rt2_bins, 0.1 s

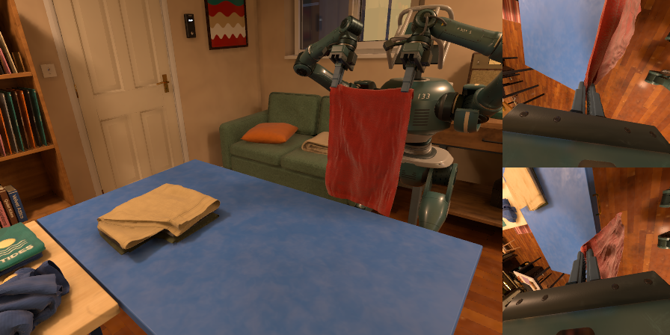R 440 -147 1145, 48 0 -88, -88 0 -48, 4. L 439 86 1143, 47 0 -88, -88 0 -47, 5. Base. Camera 1480 390 1311, -68 -63 -37, -66 75 -6

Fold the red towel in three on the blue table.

0 128 128 128 128 128 128 255 128 128 128 128 128 128 239 125 133 128
